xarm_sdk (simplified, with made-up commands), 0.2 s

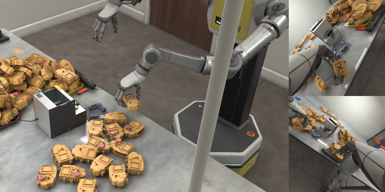R 622 -369 209, 0 0 -100, 100 0 0, 104, tips 9 -10 133, 25 112 135, 7 113 135, -11 113 131. L 791 -54 76, -9 8 -99, -89 45 11, 53, tips 13 -14 134, 25 -83 135, 6 -84 135, -11 -83 131. Camera 1832 888 1116, -63 -52 -59, -67 74 7
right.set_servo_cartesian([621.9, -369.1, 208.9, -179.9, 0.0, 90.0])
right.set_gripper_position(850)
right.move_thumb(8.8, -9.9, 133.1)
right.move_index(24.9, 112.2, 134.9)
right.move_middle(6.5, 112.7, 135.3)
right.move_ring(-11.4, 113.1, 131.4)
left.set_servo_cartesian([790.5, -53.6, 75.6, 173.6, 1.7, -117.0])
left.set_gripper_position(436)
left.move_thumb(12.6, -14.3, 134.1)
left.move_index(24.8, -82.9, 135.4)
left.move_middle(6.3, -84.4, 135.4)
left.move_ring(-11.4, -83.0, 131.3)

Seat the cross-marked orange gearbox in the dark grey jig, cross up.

right.set_servo_cartesian([621.8, -369.2, 208.9, -179.9, 0.0, 90.0])
left.set_servo_cartesian([790.8, -96.3, 68.5, 173.4, 1.7, -111.9])
left.set_gripper_position(310)
left.move_thumb(13.7, -37.0, 130.5)
left.move_index(23.8, -71.0, 133.4)
left.move_middle(6.2, -77.2, 134.3)
left.move_ring(-11.3, -80.3, 130.9)
